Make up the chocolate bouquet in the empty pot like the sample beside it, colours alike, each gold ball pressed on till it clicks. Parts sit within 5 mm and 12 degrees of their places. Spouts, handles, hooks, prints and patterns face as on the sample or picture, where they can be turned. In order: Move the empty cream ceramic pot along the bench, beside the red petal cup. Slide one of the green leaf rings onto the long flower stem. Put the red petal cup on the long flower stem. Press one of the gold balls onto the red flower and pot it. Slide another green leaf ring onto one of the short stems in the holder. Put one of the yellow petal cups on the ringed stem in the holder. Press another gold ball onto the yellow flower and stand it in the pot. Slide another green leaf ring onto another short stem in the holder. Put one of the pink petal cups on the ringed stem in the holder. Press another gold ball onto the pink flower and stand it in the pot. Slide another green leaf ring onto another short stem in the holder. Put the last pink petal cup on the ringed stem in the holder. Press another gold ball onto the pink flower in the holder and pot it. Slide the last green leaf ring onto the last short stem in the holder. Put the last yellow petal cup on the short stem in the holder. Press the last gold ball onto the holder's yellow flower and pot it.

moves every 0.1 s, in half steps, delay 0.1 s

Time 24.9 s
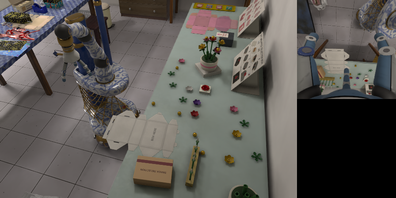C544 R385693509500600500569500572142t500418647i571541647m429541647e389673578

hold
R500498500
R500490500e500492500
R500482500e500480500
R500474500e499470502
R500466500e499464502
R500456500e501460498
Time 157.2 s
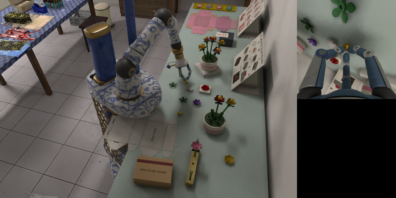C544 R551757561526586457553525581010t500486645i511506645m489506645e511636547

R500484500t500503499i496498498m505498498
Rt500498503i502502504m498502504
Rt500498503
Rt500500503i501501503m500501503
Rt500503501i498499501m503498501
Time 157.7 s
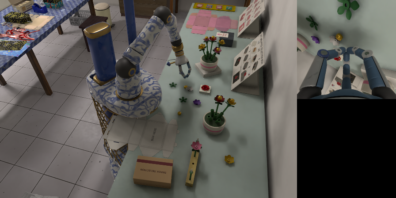C544 R551751561526586457553524581005t500488645i509505646m492505646e510633545

Rt500504500i496498500m504497500
R499500497501502498500t500496500i504502500m495503500
R499502493506510496500t500489500i510506500m489506499
R496502489510520491500t500486500i513507500m486508500
R498504486514526489500m490506500
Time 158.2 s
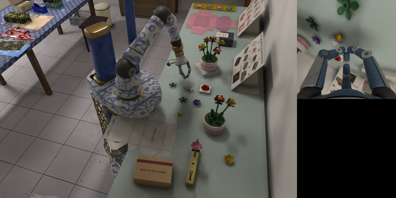C544 R551752561526587457555523580006t500488647i509505647m491505647e510632545

R497504483514530489500
R497504483514530489500
R495504482516530489500i501501500
R494504484516530488500
R497506483515530487500
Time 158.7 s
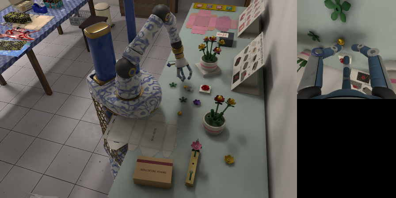C544 R550753557525589462577506564032t500476647i521512647m480512647e508629544

R496506485514530489500
R497504483514530489500
R495504482516530489500
R495506482516528489500
R496504485514526489500
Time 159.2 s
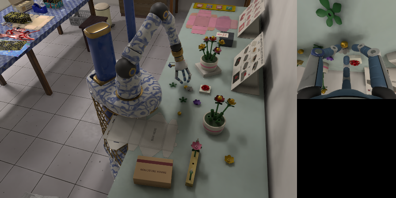C544 R549755553525591468591489539032t500476647i521512647m480512647e505627543

R496502489510520491500
R498502495504510495500
R501500498501504498500
hold
hold
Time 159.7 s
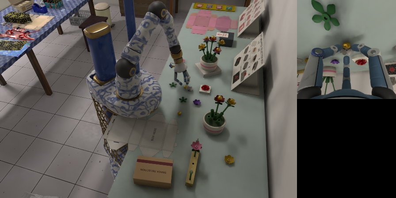C544 R548755550527592471595480524032t500476647i521512647m480512647e503625544

hold
R503508497501500503500
R505518494503500503500
R508522492505498504500
R507520494
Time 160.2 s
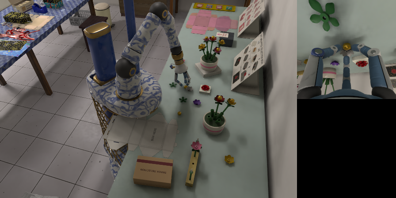C544 R549758550525593472595482524032t500476647i521512647m480512647e505626544

R505518494
R505518494
R504516495
R504514495
R501508498
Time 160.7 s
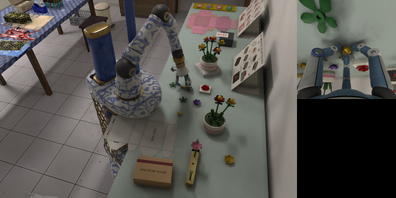C544 R551763548524593473595482524032t500476647i521512647m480512647e507630545

R501504498t500503500i497498500m502499500
Rt500504500i496497500m504498500
Ri496497500
Rt500504501i496497500m504497500
Rt500499501i501500500m504497500
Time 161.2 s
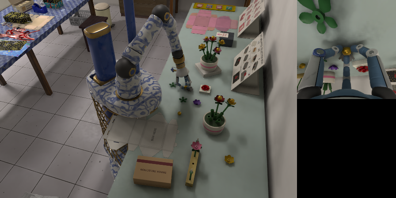C544 R551763548524593473595482524024t500480646i517510647m483510647e508630545

Rm504497500
Rt500502499i496497498m503498498
Rt500505499i493496498m505497497
R500502500
R497498503i495497498
